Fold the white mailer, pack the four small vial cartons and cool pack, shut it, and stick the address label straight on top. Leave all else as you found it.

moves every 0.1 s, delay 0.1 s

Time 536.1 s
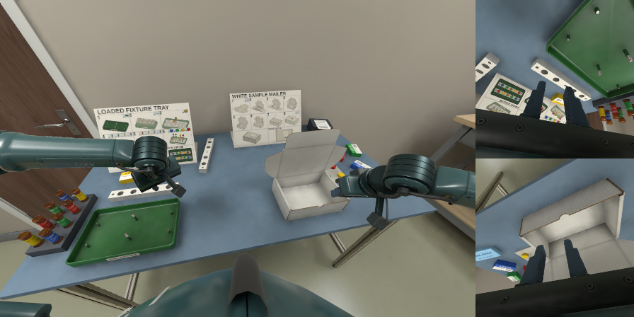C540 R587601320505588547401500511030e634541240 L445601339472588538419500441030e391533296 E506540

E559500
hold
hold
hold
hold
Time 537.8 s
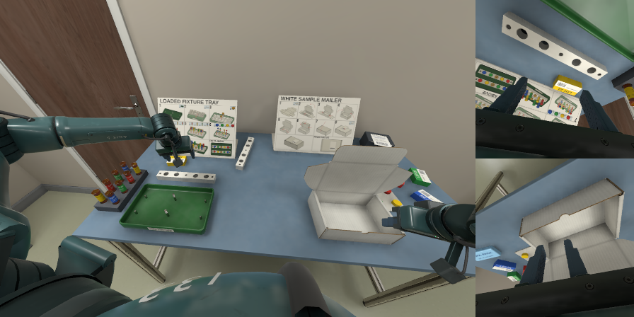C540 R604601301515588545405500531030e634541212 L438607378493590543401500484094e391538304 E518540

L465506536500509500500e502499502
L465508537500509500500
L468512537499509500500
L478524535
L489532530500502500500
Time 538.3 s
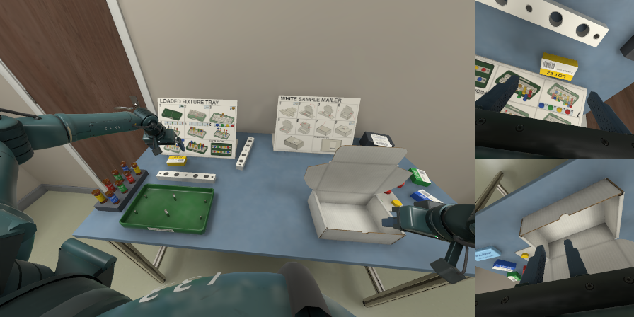C540 R604601301515588545405500531030e634541212 L421613398500591542400500499110e396540309 E518540

L497524518
L500509506
hold
hold
hold
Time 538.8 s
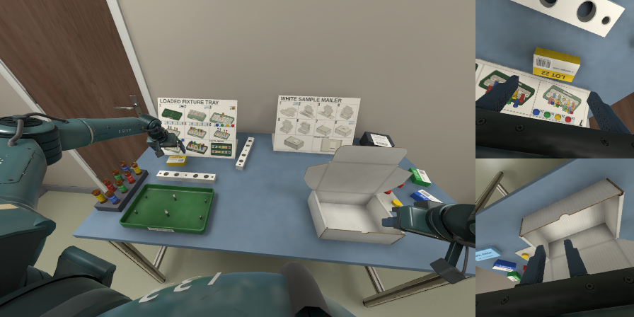C540 R604601301515588545405500531030e633541212 L420619402500591542400500499110e400543312 E518540

hold
L501515505
L502530510
L502534509
L501528506500499500500
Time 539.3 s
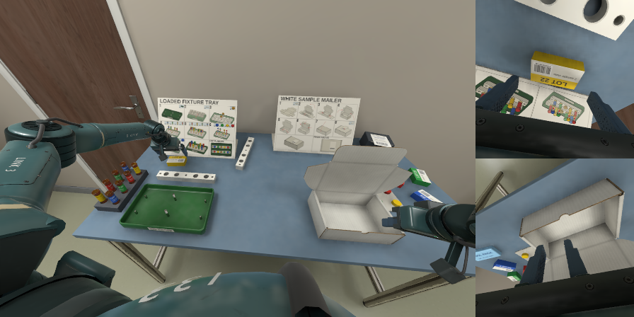C540 R604601301515588545405500531030e633541212 L420629405500591542400500499110e405549316 E518540

L500524503
L500521502
L500513502
hold
L500500500
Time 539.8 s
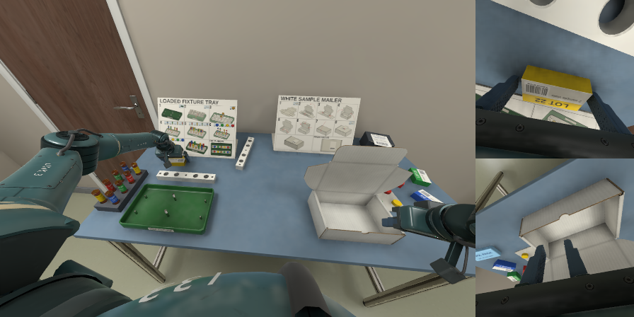C540 R604601301515588545405500531030e633541212 L420638407499591542400500499110e410554318 E518540

L500499500500500500460
L500500500500500500460
L500500500500500500460
L500500500500500500460
L499500500500500500460
L500500500500500500490
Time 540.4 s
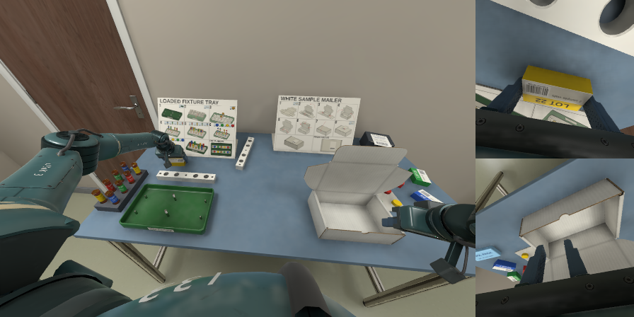C540 R604601301515588545405500531030e633541212 L420638407499591542400500499087e410554318 E518540

L500500500500500500490
L500500500500500500490
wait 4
L500479500
L500457500
L502448496
L506452491500501500500e481471489
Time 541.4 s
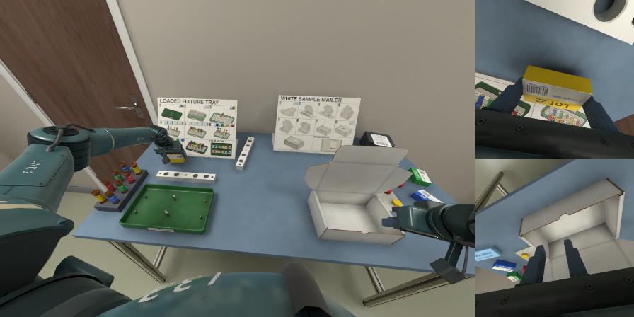C540 R604601301515588545405500531030e633541212 L420626406499591542400500498086e404546315 E518540

L513462481500503500500
L520470471500505500500
L525481464500505500500
L528488461500506500500
L529492459499506500500
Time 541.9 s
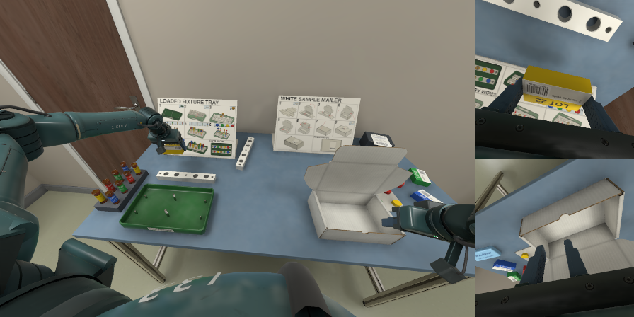C540 R604601301515588545405500531030e633541212 L430609393502590543400500505086e393538306 E518540

L529492458499506500500
L529492459500506499500
L528492460500506499500
L528492460499506500500
L529492460499505500500
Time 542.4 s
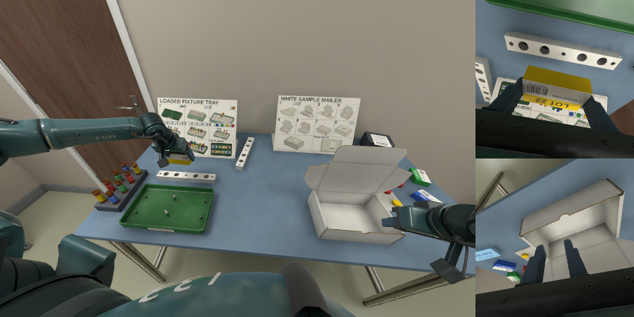C540 R604601301515588545405500531030e633541212 L445605370507590542401500516086e387537299 E518540

L529492459499505500500
L527493462500506500500
L516495476
L505499492e502496501
hold
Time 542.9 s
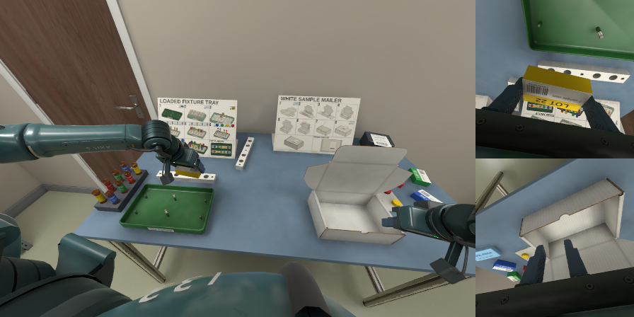C540 R604601301515588545405500531030e633541212 L457601353510590542403500524086e386536298 E518540

hold
hold
B500498501
L500500500 B500496502
B500493503
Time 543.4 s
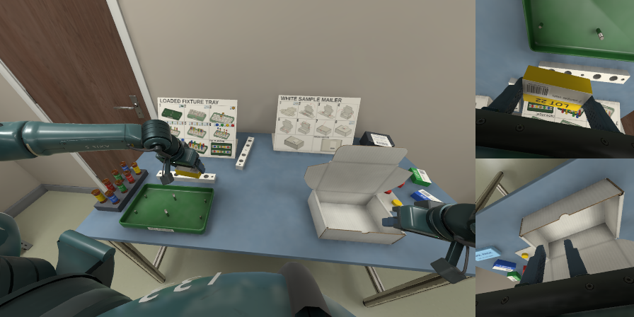C540 R604601301515588545405500531030e634541212 L457601353510590541403500524086e387536298 E518540

B500490505
B501487507
B501484508
B501481509
B501479510
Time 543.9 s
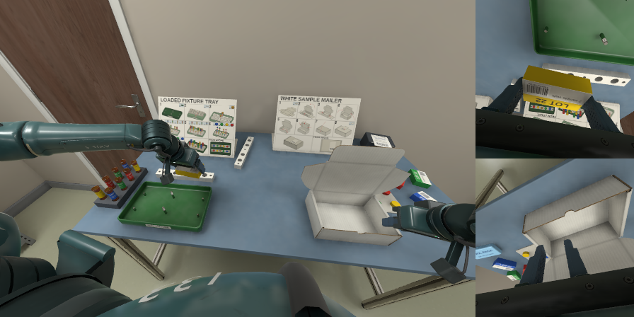C540 R604601301515588545405500531030e635541212 L457601353510590541403500524086e387536298 E518540

B501477511
B501475513
B501473514
B501470515
B501468516
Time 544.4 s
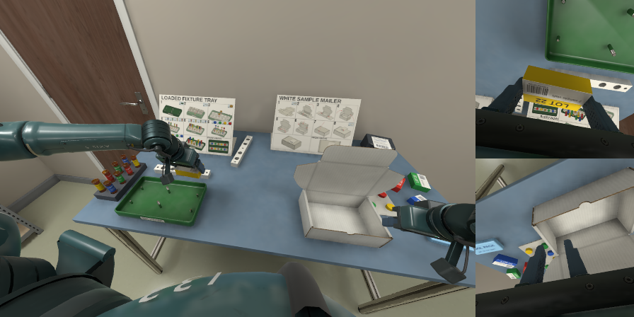C540 R604601301515588545405500531030e635541212 L457601353510590541403500524086e387536297 E518540

B501467516
B501465517
B502464518
B502463519
B502462519
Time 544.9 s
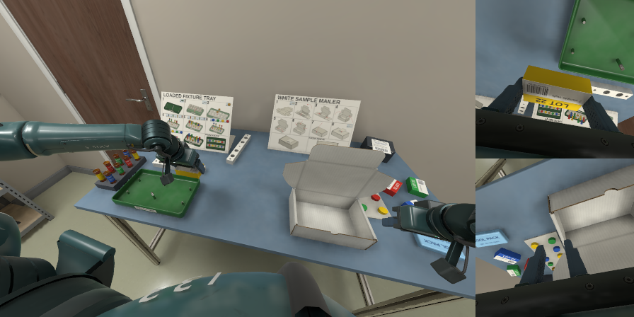C540 R604601301515588545405500531030e635541212 L457601353510590541403500524086e387536297 E518540

B501461519
B501460520
B502461520
B502460520
B502461519
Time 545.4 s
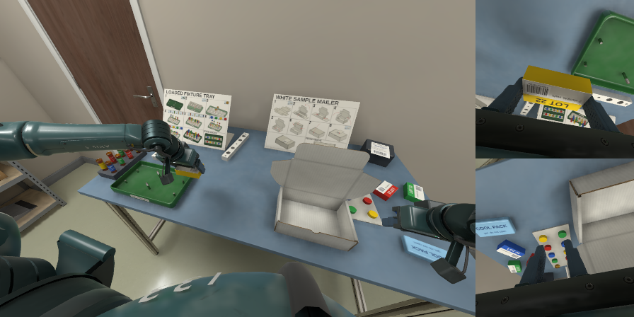C540 R604601301515588545405500531030e636541212 L457601353510590541403500524086e388536297 E518540

B502461519
B502462519
B502462519
B501463518
B501464518
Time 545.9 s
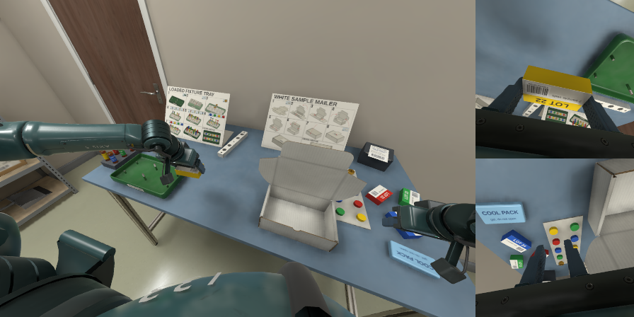C540 R604601301515588545405500531030e635541212 L457601353510590541403500524086e387536297 E518540

B501466518
B502468516
B502470515
B501472514
B501473514
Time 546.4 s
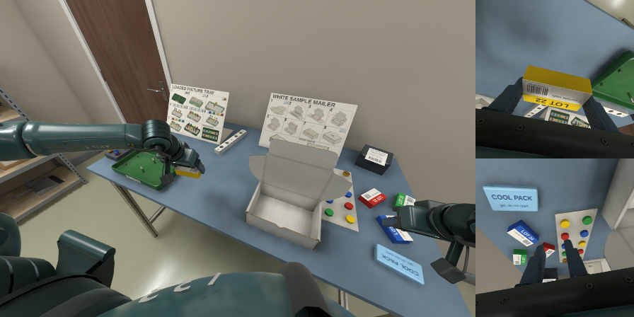C540 R604601301515588545405500531030e635541212 L457601353510590541403500524086e387536297 E518540

B501475512
L500500500 B501478511
B500481510
B500484508
B500486507
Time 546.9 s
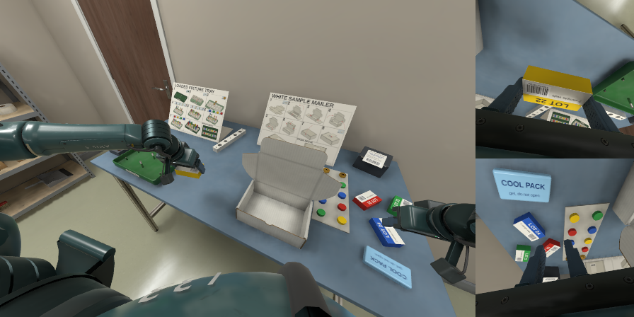C540 R604601301515588545405500531030e634541212 L457601353510590541403500524086e387536298 E518540

B501489505
B501491504
B500494503
hold
hold
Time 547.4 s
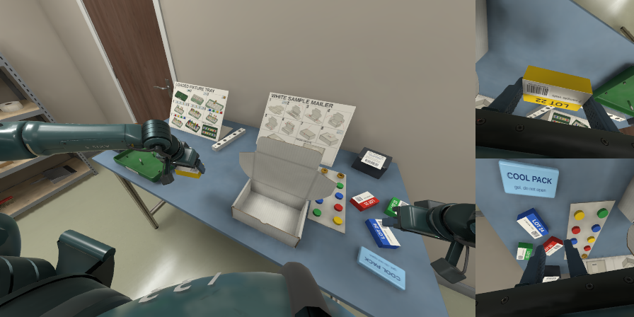C540 R604601301514588545405500531030e633541212 L457601353510591541403500524086e386536298 E518540

hold
hold
hold
R517503511498506501540
R534506523496512503540
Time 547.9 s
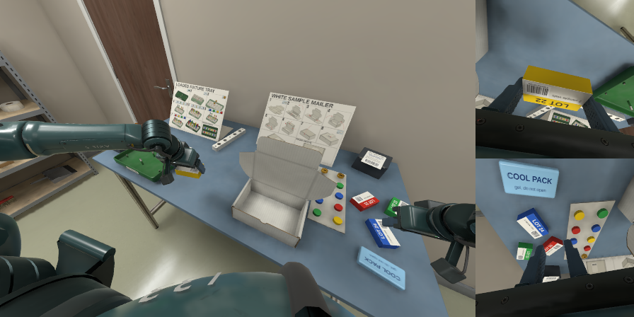C540 R604601301515588544405500532032e633541214 L457601353510590541403500524086e386536299 E518540

R541508528495515503540
R541507527495515503540
R541507527495515503533
R541507526495514503500
R540507527495514503500
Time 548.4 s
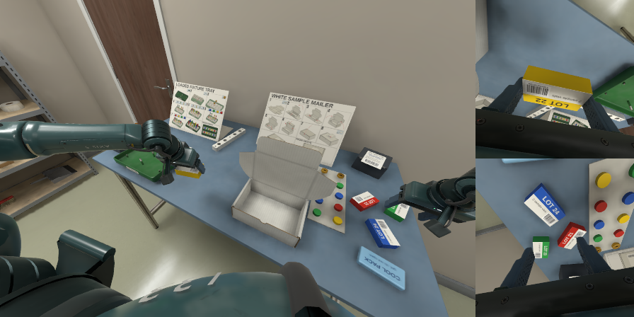C540 R627605316519593531417498556077e632542228 L457601353510590541403500524086e386536299 E518540

R540507527495515503500
R537508525495515503500
R534512523495514502500
R529523520497509501500
R522532516
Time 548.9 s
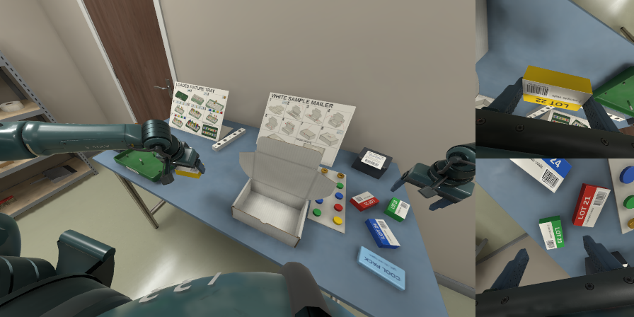C540 R646611329519597517435500576087e626546248 L457601353510590541403500524086e386536298 E518540

R513524509
R504508503
hold
hold
R505515502500500499489
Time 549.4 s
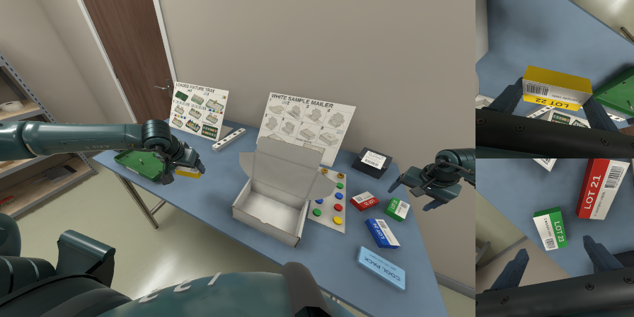C540 R651618332519597516436500577087e623549252 L457601353510590541403500524086e386536299 E518540

R510530503
R508533503
R505526503501500500500
R502523502
R501521501
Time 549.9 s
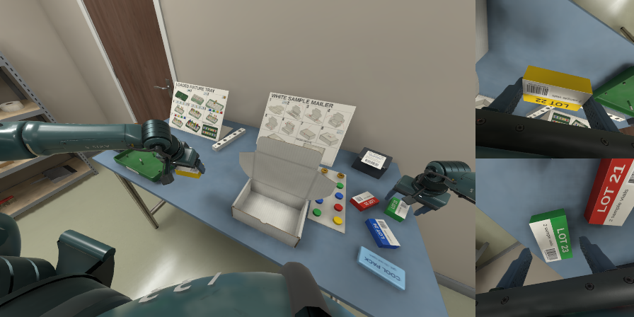C540 R654632334520597517436500577076e618557258 L457601353510590541403500524086e386536298 E518540

R501513500
hold
hold
R500500500500500500460
R500500500500500500460
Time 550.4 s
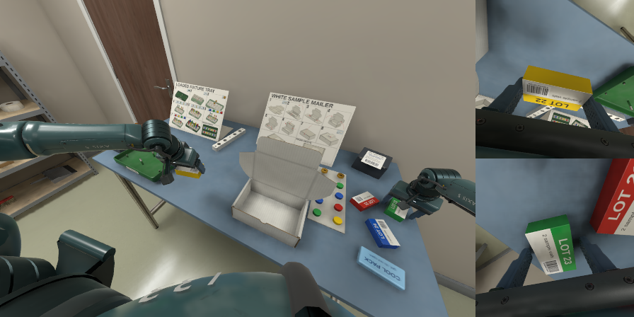C540 R655637334520597517436500577076e617559259 L457601353510590541403500524086e386536299 E518540

R500500500500500500460
R500500500500500500460
R500500500500500500460
R500500500500500500490
R500500500500500500490
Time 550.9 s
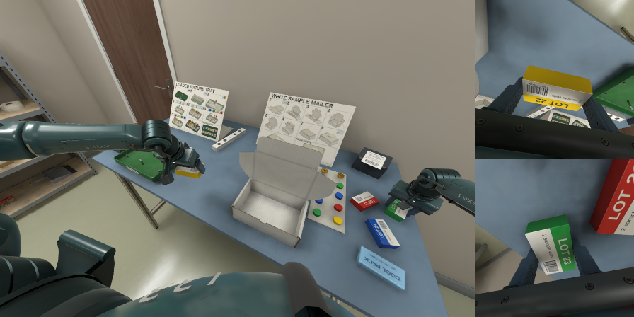C540 R655637334520597517436500577050e617559259 L457601353510590541403500524086e386536298 E518540

R500500500500500500490
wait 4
R500480500
R499460500
R496451500e513470489
R491454501500501500500
R479463504499506500500
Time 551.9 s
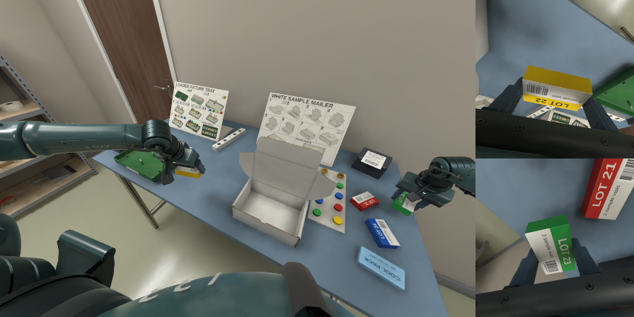C540 R653621334520596517436500577050e622548254 L457601353510590541403500524086e386536299 E518540

R467473506499511501500
R459484508500512500500
R455492509500513500500
R455498509500514500500
R459502509500514500500
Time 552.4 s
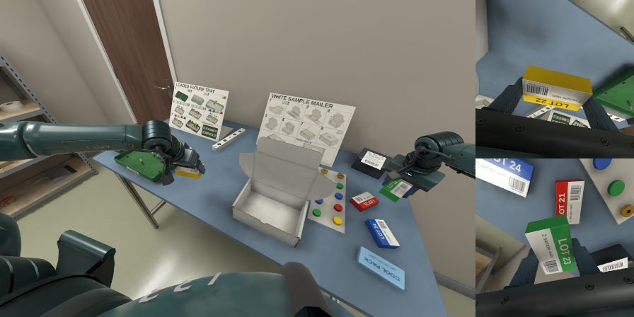C540 R634610338523597512453500588050e620543258 L457601353510590541403500524086e386536299 E518540

R475517508500509500500
R492530507500504501500
R501523505
R501508502
hold
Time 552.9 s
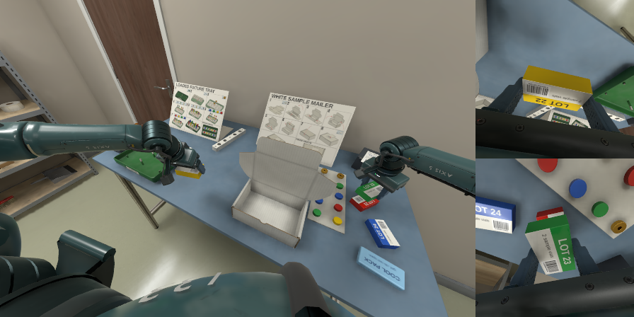C540 R625619342524597509464500593050e615548263 L457601353510591541403500524086e386536298 E518540

hold
R506513502
R511526504
R509528503
R505520502500500499526
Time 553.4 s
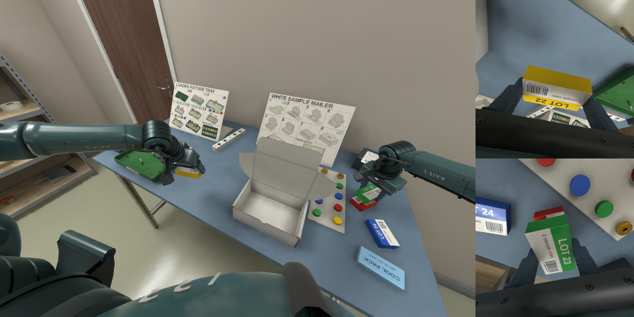C540 R628626342523597509464500593050e613552266 L457601353510590541403500524086e386536298 E518540

R502511501
R500503500
hold
hold
R500500500
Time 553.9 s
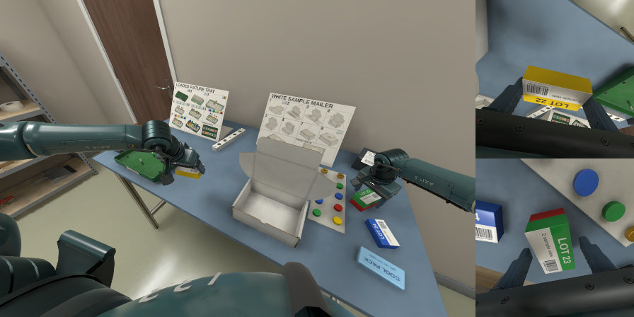C540 R628630343524597509464500593076e612554266 L457601353510590541403500524086e386536299 E518540

R500502500
R500513500
R500522500
R500517500
hold
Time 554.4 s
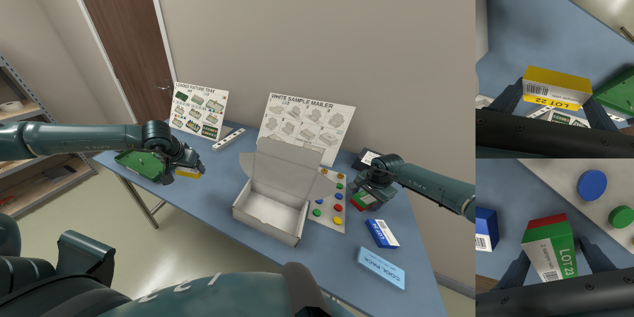C540 R628637343524597509464500593076e610557267 L457601353510591541403500524086e386536298 E518540

hold
R500499500500500500460
R500500500500500500460
R500500500500500500460
R500500500500500500460
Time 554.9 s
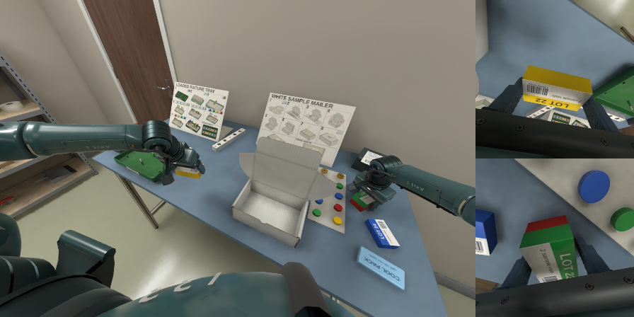C540 R628637343524597509464500593057e610558268 L457601353510590541403500524086e386536299 E518540

R500500500500500500460
R500500500500500500490
R500500500500500500490
R500500500500500500490
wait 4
R500477500
R499454499
R495445494
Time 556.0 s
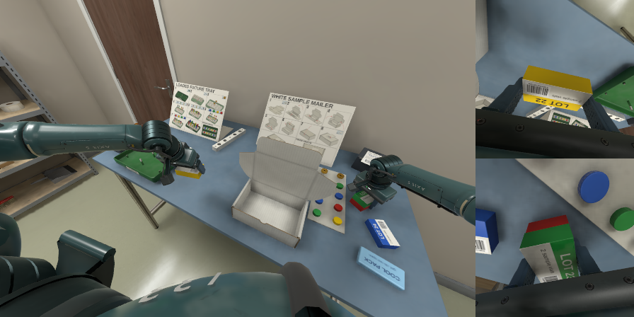C540 R628630343524597509464500593051e613552265 L457601353510591541403500524086e386536298 E518540

R489450487500501500500
R480465476500504500500
R471480465499507501500
R466490459499508501500
R465495458500508500500e513492479
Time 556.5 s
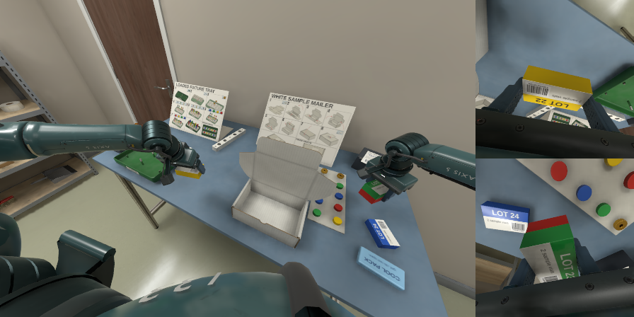C540 R618611331525597508470500595051e623543254 L457601353510590541403500524086e386536299 E518540

R464497457499507500500e511493482
R464497458499507501500
R464497458499508501500
R463497458500508500500
R461497461500508500500
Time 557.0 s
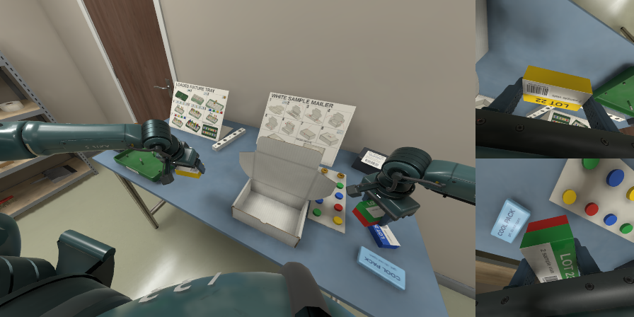C540 R598609308526597505483500599051e627541245 L457601353510590541403500524086e386536298 E518540

R458498466499508500500
R453498479499510500500
R449499493499512500500e481501537
R447499507500512500500e470501547
R448499518500512500500e466503547
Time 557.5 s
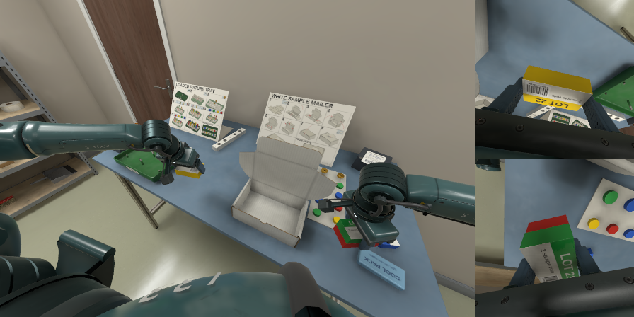C540 R574608297526596500502500600051e619542259 L457601353510590541403500524086e386536299 E518540

R449500522500512501500e460505545
R450500523500512500500
R450500523501512500500
R450500523501512500500
R452500523501511500500
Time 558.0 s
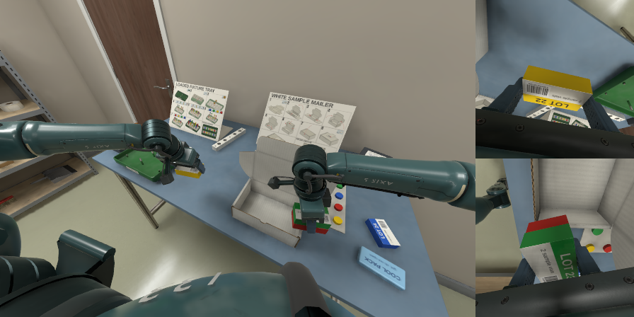C540 R546607309526596493525500597051e596544281 L457601353510590541403500524086e386536298 E518540

R451499524501512501500
R451500524501512501500
R454503525501511500500
R470513530500508500500
R489522533501505500500
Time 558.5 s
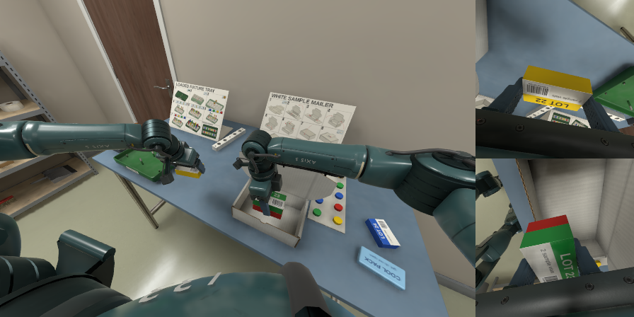C540 R521608322523596488545500589051e570548291 L457601353510590541403500524086e386536298 E518540

R500517522
R502506508
hold
R501500500500500500500
hold
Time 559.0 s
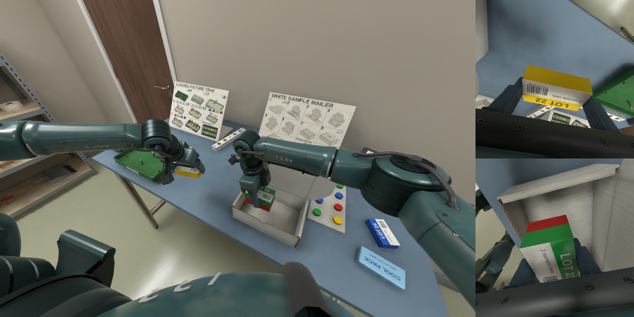C540 R520614330523597488548500588051e566550291 L457601353510590541403500524086e386536299 E518540

R500502500
R499513499
R499525499
R499528499
R500525500
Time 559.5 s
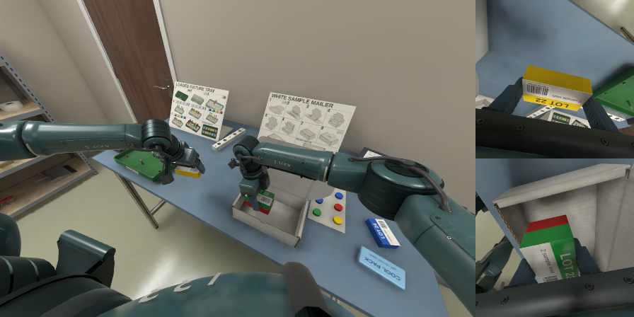C540 R520621330523596487548500588051e564554291 L457601353510590541403500524086e386536298 E518540

R500523500
R500523500
R500523500
R500521500
R500512500
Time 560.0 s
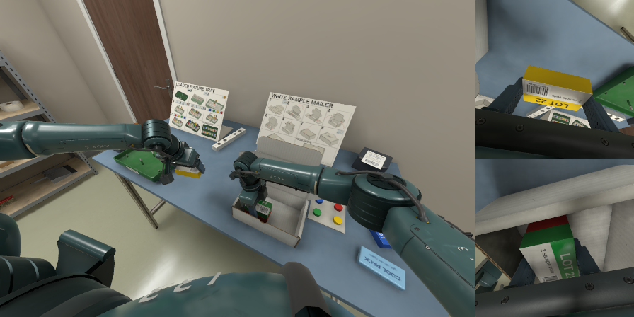C540 R520634329523597487548500588051e561561289 L457601353510590541403500524086e386536298 E518540

R500504500
hold
hold
R500500501500500500500
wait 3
R500500500
hold
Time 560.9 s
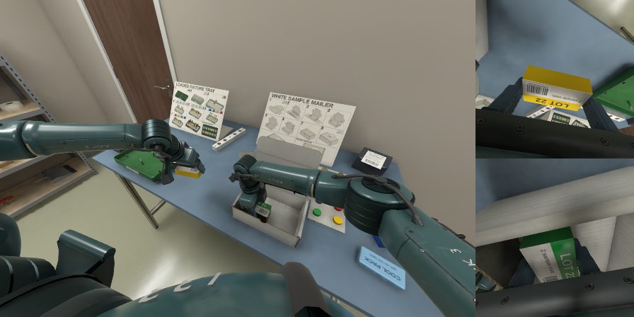C540 R520635330523597487548500588051e561561289 L457601353510590541403500524086e386536298 E518540

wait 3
R500500500500500500510
R500500500500500500508
hold
hold
R500489500
R500470499
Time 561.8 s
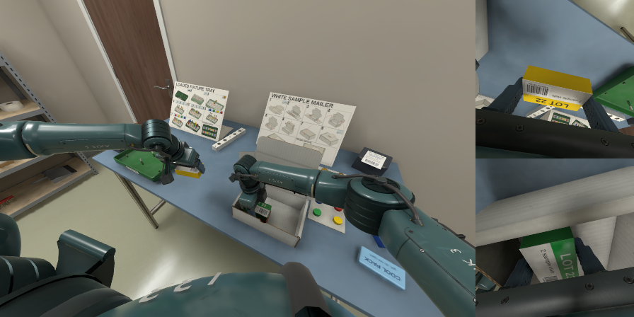C540 R520635330523596487548500588059e562560290 L457601353510590541403500524086e386536298 E518540

R502455498 L510501496500501500500
R505451497 L529503490500503500500
R517461490500498500500 L543505486500505500500
R533479481500496500500 L547505485500506500500
R543493474499495500500 L546505484500506500500
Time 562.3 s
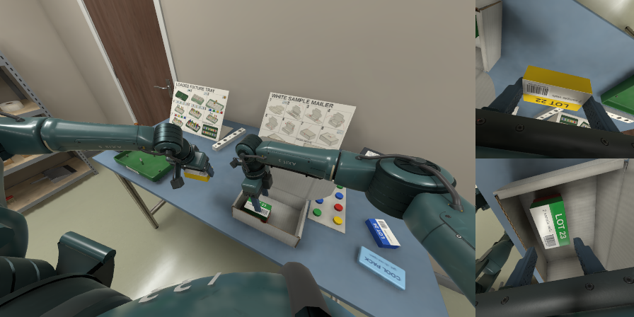C540 R525614326523597489546499589059e576549289 L471602349512591541404500529086e396535309 E518540

R546497472499495500500 L546504484500506500500e535495527
R545498472499495500500 L545505484500505500500e539495526
R546498472499495500500 L546505485500505499500e542498524
R547498472499495500500 L547505485499506499500
R547499471499494500500 L546505484500506500500
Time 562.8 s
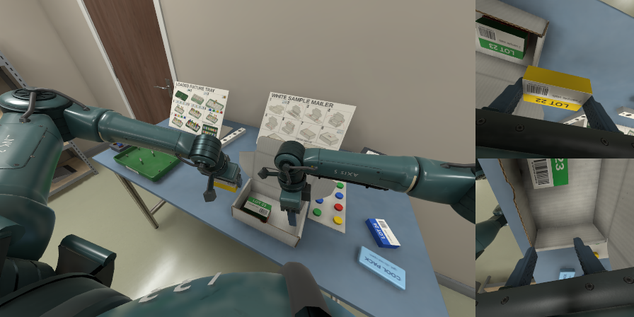C540 R549612312524597491537499593059e602546277 L496606341516590539408500539086e418534322 E518540

R546498471499494500500 L546506485500506500500
R546497472499495500500 L546506486500506500500
R547497475499495500500 L541511496500505499500
R548498480500495500500 L533521510
R549498489500494500540 L521521515
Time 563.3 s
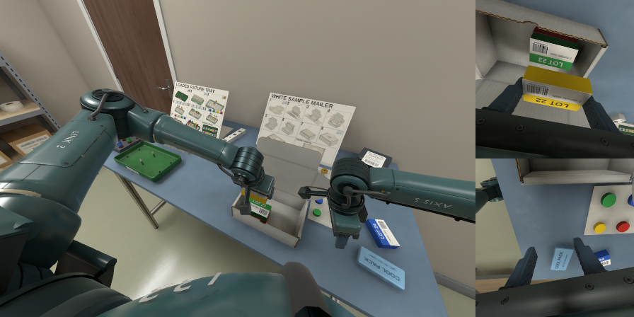C540 R575611297524597493527500596059e622543255 L519611336520591537412500547086e440539328 E518540

R551499501499494499540 L508511509
R550499513499494499540
R546499523500494500540 L499500501
R546501528500494500532
R545503529500494500500
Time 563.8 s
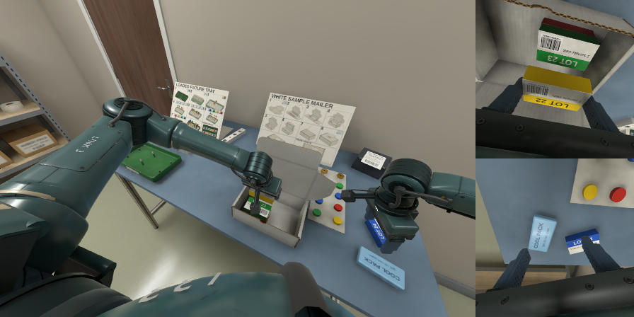C540 R601610302525597496516500599091e628542243 L523615339521590538412500548086e442541328 E518540

R541513524500495500500
R534528515501497499500
R523529507
R510515503
hold
